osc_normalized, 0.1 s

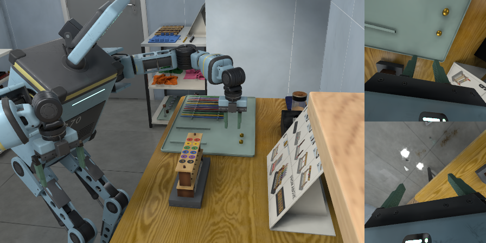R 379 -329 233, 0 0 -100, 25 97 0, 110. L 611 343 124, 0 -1 -100, 94 34 0, 41. Base. Camera 1135 -871 804, -48 76 -45, 86 51 -5

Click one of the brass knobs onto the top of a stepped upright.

[0.000, 0.000, 0.000, 0.000, 0.000, 0.000, -1.00, 0.015, 0.095, -0.090, -0.002, -0.006, -0.001, 0.30, 0.000, 0.000, 0.000]
